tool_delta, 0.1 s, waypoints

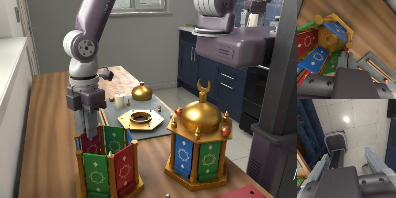R 506 136 1221, 0 100 0, 92 0 39, 94. L -155 323 550, 0 100 -1, -76 0 66, 7. Base. Camera 464, 0 39 92, 100 0 0

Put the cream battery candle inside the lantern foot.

R501500500500500500500 L499499490500500500540 B500500500
